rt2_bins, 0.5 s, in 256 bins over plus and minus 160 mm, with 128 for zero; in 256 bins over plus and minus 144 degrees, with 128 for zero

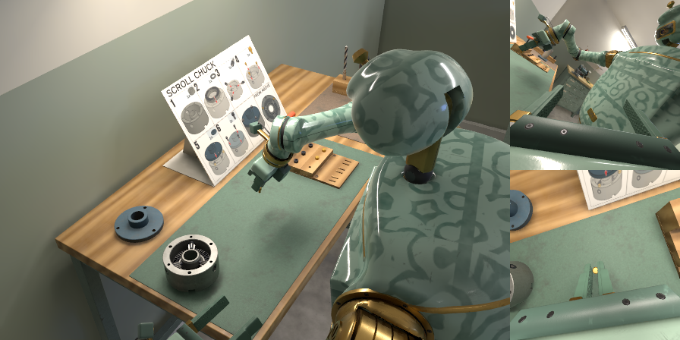R 438 -313 96, 41 -12 -91, -24 -97 2, 11. L 300 109 175, -41 -89 21, -75 46 47, 110. Base. Camera 51 568 897, 32 -72 -62, -92 -39 -2

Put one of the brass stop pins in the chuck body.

0 159 218 133 129 128 142 255 128 128 128 128 128 128 0 128 128 128
